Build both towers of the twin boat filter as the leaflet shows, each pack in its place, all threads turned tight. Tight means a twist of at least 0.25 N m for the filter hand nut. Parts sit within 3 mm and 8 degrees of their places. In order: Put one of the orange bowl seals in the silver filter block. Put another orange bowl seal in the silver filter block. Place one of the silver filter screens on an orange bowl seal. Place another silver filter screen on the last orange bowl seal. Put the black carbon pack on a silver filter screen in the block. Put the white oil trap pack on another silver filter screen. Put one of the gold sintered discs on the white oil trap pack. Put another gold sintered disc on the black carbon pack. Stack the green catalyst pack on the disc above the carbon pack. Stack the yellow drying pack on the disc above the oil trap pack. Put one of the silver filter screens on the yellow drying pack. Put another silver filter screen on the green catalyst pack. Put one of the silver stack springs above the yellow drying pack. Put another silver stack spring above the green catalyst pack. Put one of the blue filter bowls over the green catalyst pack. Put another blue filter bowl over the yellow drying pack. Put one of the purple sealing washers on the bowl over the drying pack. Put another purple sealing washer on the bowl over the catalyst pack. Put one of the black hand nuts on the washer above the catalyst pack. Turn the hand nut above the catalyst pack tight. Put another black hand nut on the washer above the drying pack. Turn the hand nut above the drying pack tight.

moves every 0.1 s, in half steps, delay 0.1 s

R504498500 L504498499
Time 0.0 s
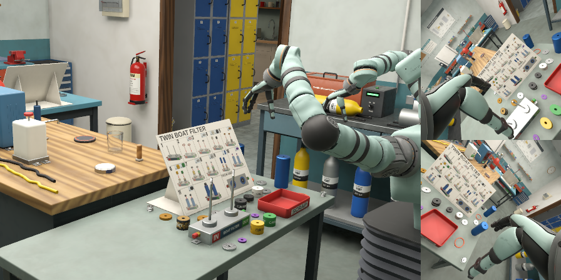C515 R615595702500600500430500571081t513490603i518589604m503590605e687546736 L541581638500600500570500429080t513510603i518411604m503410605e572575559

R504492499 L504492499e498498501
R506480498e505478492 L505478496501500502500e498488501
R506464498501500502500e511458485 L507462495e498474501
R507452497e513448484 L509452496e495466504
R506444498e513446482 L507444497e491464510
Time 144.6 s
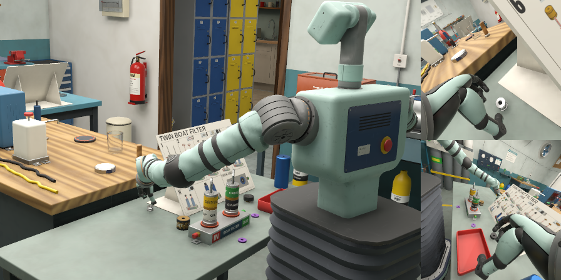C515 R593623705506591458401500487036t513506594i513573595m505537562e676593693 L453671673521597516559500419034t512493593i513429593m505463562e484611581

hold
L501496498
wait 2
L502510501t501495498i500505498
L505524504
L506528505
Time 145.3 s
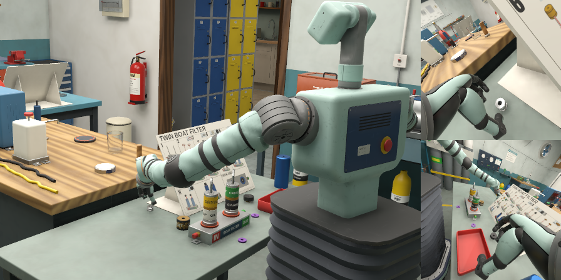C515 R593623705506591458401500487036t513506594i513573595m505537562e676593693 L453672673521597516559500419032t513492592i513430593m505463562e485611582

L505526504t500498499i500501500
L506518502t500497499i500503499m500500499
L503508500500498500500t500499500i500501500m499500500
Lt500498500i500503500m500500499
Lt500501500i500500501m500500501
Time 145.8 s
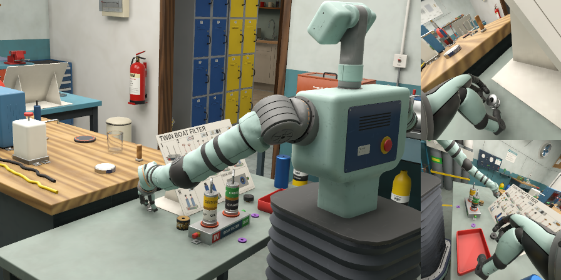C515 R593623705506591458401500487036t513506594i513573595m505537562e676593693 L454679675521596516559500419024t513486590i513435591m505463562e488613586

Lt500501500
Lt500501500i500499500
L503498497t500498500i500503500
Lt501495500i501505500
L501498498i501505500
Li501505500
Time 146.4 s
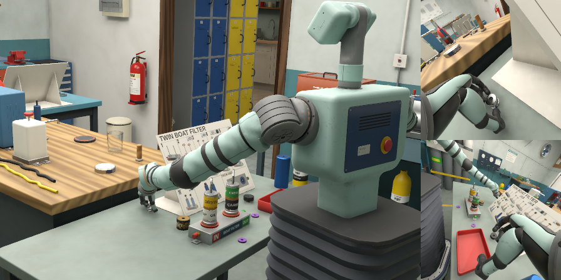C515 R593623705506591458401500487036t513506594i513573595m505537562e676593693 L454679675521597516559500419020t514484591i514439592m505463563e488613586

Lt500498500i500505500
Li500505500
Lt500497500i500505500
Lt501496500i501505500
Lt501496500i501505500
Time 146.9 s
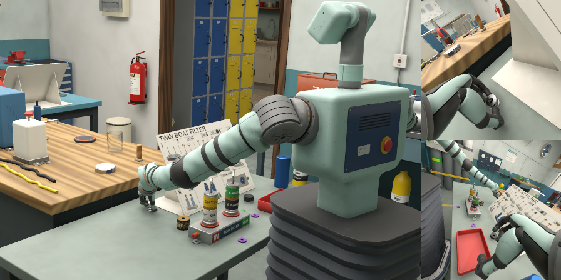C515 R593623705506591458401500487036t513506594i513573595m505537562e676593693 L454679675521597516559500419013t514480591i515446592m505463563e488613586

Lt500500499i500501499
Lt500497498i501504497m500500498
Lt500492497i501508495m500500497
Lt501489496i502510495
L500498497m500500497
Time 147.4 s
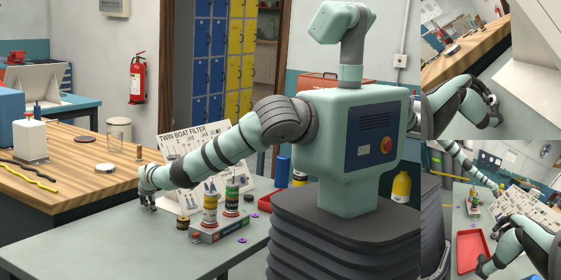C515 R593623705506591458401500487036t513506594i513573595m505537562e676593693 L454679675521597516559500419010t515478590i515447591m505463561e488613586

Lt500490496i502512495
Li502512494m500500497
L503498497
hold
Lm500500497
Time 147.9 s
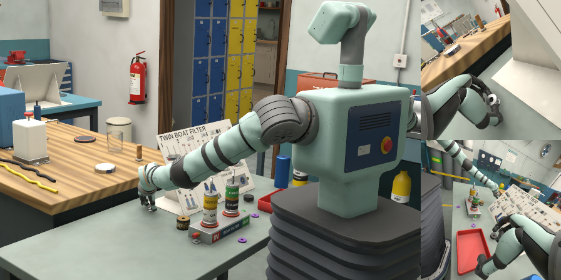C515 R593623705506591458401500487036t513506594i513573595m505537562e676593693 L454679675521597516559500419009t515477591i516447592m505463557e488613586

L501496498
L501490496
L502472491500504500500m500499498
L507456482500508500500
L516444461500518500500
